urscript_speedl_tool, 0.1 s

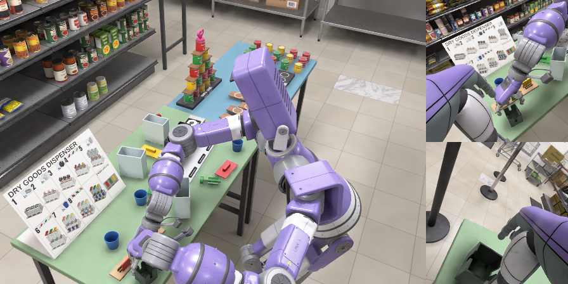R -202 1159 774, 0 100 0, -62 0 -78, 55, tips 15 -1 124, 15 94 125, 6 44 74, -10 40 66. L -126 938 658, 20 96 22, 74 0 -68, 55, tips 15 1 124, 15 -94 125, 6 -43 74, -10 -40 66. Base. Camera 1248, 2 63 78, 100 -3 0

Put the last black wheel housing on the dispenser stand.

speedl(in_tool([0.000, 0.000, 0.025, 0.00, 0.00, 0.00]), a=5) # right
rq_move(114) # right
set_thumb([0.000, 0.030, 0.000]) # right
set_index([0.000, -0.031, 0.000]) # right
set_middle([0.000, 0.000, 0.000]) # right
set_ring([0.000, 0.000, 0.000]) # right
speedl(in_tool([0.000, 0.000, 0.000, 0.00, 0.00, 0.00]), a=5) # left
rq_move(110) # left
set_thumb([0.000, 0.000, 0.000]) # left
set_index([0.000, 0.000, 0.000]) # left
set_middle([0.000, 0.000, 0.000]) # left
set_ring([0.000, 0.000, 0.000]) # left
set_base([0.000, 0.000, 0.00])
